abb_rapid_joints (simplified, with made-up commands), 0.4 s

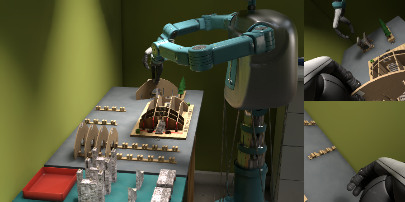R joints 73 73 -77 111 56 -57 46, 501 -358 194, 0 0 -100, 100 1 0, 26, tips 15 27 124, 24 67 126, 7 67 126. L joints 84 28 -86 93 90 -49 -15, 488 2 213, 3 -7 -100, -25 97 -7, 0, tips 15 -39 124, 24 -53 126, 7 -54 126. Torso joints 368. Base. Camera 563 2150 817, -2 -95 -31, -100 3 0
T_ROB_R: MoveAbsJ [72.8,72.7,-76.8,110.7,55.5,-56.9,45.8], v10, fine, tool0;
T_ROB_R: g_MoveTo 25.5;
T_ROB_R: Set_thumb [15.1,26.6,124.3];
T_ROB_R: Set_index [23.5,67.0,125.7];
T_ROB_R: Set_middle [6.5,67.2,125.5];
T_ROB_L: MoveAbsJ [84.4,28.3,-86.1,92.9,90.0,-49.0,-14.9], v10, fine, tool0;
T_ROB_L: g_MoveTo 0.0;
T_ROB_L: Set_thumb [15.0,-39.0,124.4];
T_ROB_L: Set_index [24.2,-53.0,125.8];
T_ROB_L: Set_middle [6.7,-53.6,125.7];
Set_torso [367.8];
Set_base [0.0,0.0,0.0];

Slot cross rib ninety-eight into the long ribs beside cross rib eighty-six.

T_ROB_R: MoveAbsJ [72.8,72.7,-76.8,110.7,55.5,-56.8,45.8], v10, fine, tool0;
T_ROB_R: g_MoveTo 25.8;
T_ROB_R: Set_thumb [15.2,26.3,124.3];
T_ROB_R: Set_index [23.5,67.1,125.7];
T_ROB_R: Set_middle [6.5,67.1,125.5];
T_ROB_L: MoveAbsJ [83.5,12.8,-85.4,83.8,97.1,-52.8,-28.7], v300, fine, tool0;
T_ROB_L: Set_thumb [16.4,-51.1,120.0];
T_ROB_L: Set_index [22.6,-47.1,123.3];
T_ROB_L: Set_middle [6.1,-47.8,123.2];
